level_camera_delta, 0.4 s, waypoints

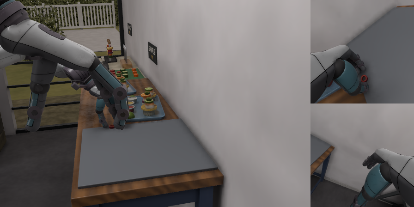R -140 184 466, 1 100 0, 100 -1 9, 119, tips 21 -14 152, 30 130 154, 6 130 155. L -190 465 1115, 0 100 0, -100 0 -9, 37, tips 21 -29 153, 33 -86 155, 9 -86 155. Camera 496, -1 33 94, 100 3 0

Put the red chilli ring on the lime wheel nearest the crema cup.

R501500500500500501500t500500500i500500500m500500500 L500500500500501500498t501498500i500502500m500502500
